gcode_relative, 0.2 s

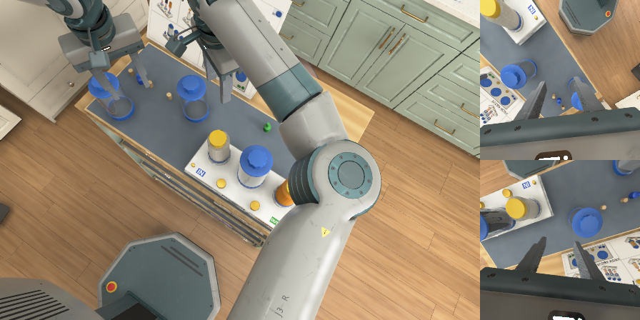R 650 85 198, -1 -1 -100, 46 89 -1, 62. L 520 242 223, 0 -1 -100, -88 47 0, 62. Base. Camera 350 -139 785, 28 13 -95, 55 -83 5

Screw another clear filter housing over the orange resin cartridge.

T1 G91 G1 X-7.7 Y42.1 Z-2.3 A0.1 B-0.3 C6.4 S61.7
T2 G91 G1 X-4.1 Y46.0 Z-10.0 A0.0 B-0.2 C17.2 S62.4
